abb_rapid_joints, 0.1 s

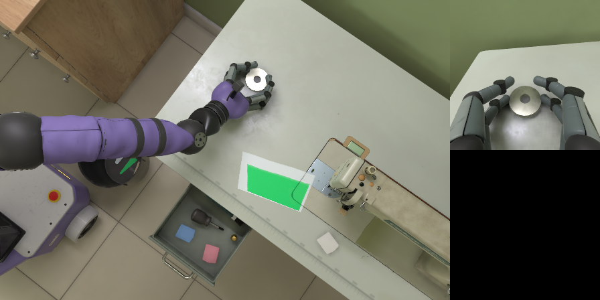R joints 52 78 7 57 104 36 -44, 706 -501 786, 91 -12 -40, -13 -99 0, 30, tips 18 -24 145, 18 22 144, -18 35 147, -18 -35 147. Torso joints 500. Camera 410 -615 1742, 10 8 -99, 59 -81 0
MoveAbsJ [51.6,77.6,6.8,57.4,104.0,35.8,-44.3], vmax, fine, tool0;
g_MoveTo 30.0;
Set_thumb [18.4,-24.3,144.8];
Set_index [18.4,21.7,144.0];
Set_middle [-18.4,34.6,146.6];
Set_ring [-18.4,-35.1,146.5];
Set_torso [499.7];

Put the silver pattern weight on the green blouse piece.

MoveAbsJ [51.6,77.7,6.8,57.2,103.9,35.8,-44.2], vmax, fine, tool0;
g_MoveTo 20.2;
Set_thumb [18.4,-21.3,143.8];
Set_index [18.4,15.7,143.0];
Set_middle [-18.4,15.6,141.8];
Set_ring [-18.4,-15.2,141.8];
